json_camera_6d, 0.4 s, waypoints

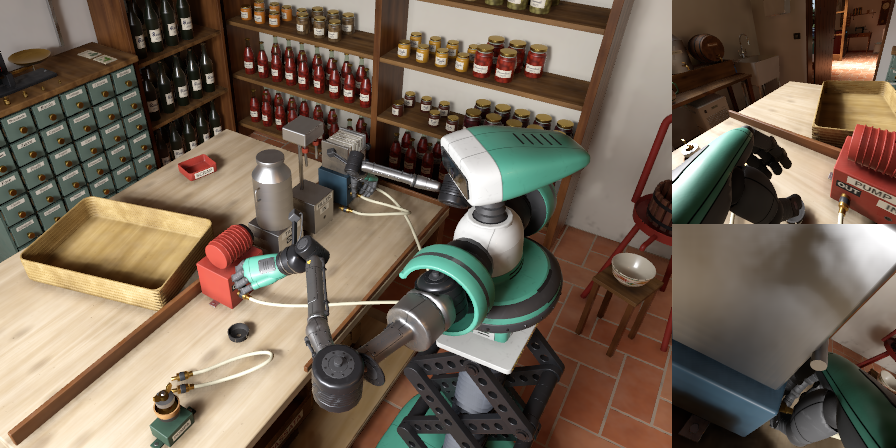R 75 -113 2003, -17 71 68, 58 -48 65, 12, tips 13 30 125, 21 58 127, 5 58 126, -12 56 122, -28 50 109. L -208 128 1415, -28 37 89, 94 -7 33, 32, tips 15 -23 125, 21 -70 125, 4 -70 125, -12 -70 122, -27 -73 109. Base. Camera 1192, 0 -79 -61
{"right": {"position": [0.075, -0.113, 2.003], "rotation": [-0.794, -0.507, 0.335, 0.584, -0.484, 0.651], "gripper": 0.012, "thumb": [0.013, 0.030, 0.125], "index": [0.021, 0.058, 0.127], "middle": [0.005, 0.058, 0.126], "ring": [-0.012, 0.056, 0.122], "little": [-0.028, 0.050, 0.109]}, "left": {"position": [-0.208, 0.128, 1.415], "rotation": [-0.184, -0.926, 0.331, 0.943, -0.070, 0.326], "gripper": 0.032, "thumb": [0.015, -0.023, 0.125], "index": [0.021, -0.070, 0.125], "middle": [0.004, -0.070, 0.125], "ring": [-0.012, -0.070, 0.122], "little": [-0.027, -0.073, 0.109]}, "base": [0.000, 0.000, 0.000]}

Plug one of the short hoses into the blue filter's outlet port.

{"right": {"position": [0.074, -0.111, 2.003], "rotation": [-0.796, -0.517, 0.315, 0.576, -0.484, 0.659], "gripper": 0.000, "thumb": [0.021, 0.080, 0.097], "index": [0.018, 0.028, 0.112], "middle": [0.005, 0.042, 0.118], "ring": [-0.011, 0.048, 0.119], "little": [-0.028, 0.050, 0.109]}, "left": {"position": [-0.211, 0.128, 1.418], "rotation": [-0.185, -0.924, 0.334, 0.943, -0.072, 0.324], "gripper": 0.032, "thumb": [0.015, -0.023, 0.125], "index": [0.021, -0.070, 0.125], "middle": [0.004, -0.071, 0.125], "ring": [-0.012, -0.070, 0.122], "little": [-0.027, -0.072, 0.109]}, "base": [0.001, 0.000, 0.002]}
